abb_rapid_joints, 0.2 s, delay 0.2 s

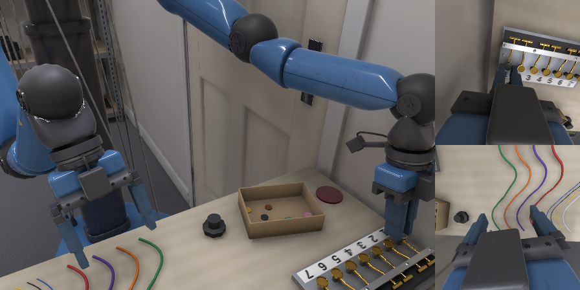R joints -12 19 118 0 -112 12, 560 -114 83, 41 9 -91, 2 -100 -9, 94. L joints 7 65 25 3 -80 -15, 778 294 41, 18 -3 -98, -13 -99 0, 14. Torso joints 549. Camera 916 -186 443, -70 50 -52, 58 81 0
T_ROB_R: MoveAbsJ [-12.0,18.7,117.8,0.1,-111.8,12.0], vmax, fine, tool0;
T_ROB_R: g_MoveTo 94.0;
T_ROB_L: MoveAbsJ [7.3,65.3,25.2,2.9,-80.5,-15.0], vmax, fine, tool0;
T_ROB_L: g_MoveTo 14.1;
Set_torso [549.1];

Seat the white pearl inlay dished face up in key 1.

T_ROB_L: MoveAbsJ [7.3,64.6,26.1,2.9,-80.6,-15.0], vmax, fine, tool0;
T_ROB_L: g_MoveTo 11.6;
